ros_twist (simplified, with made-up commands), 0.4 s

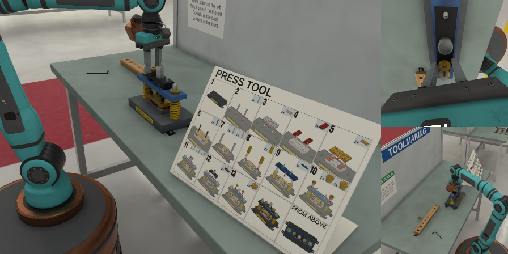R 322 -338 1028, 0 0 -100, -99 16 0, 34. Base. Camera -568 -1053 1418, 74 47 -48, 54 -84 3

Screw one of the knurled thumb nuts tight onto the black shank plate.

twist: {linear: {x: -0.001, y: 0.000, z: 0.000}, angular: {x: 0.00, y: -0.01, z: 0.81}}
gripper: {position: 0.014}
cmd_vel: {linear: {x: 0.000, y: 0.000}, angular: {z: 0.000}}
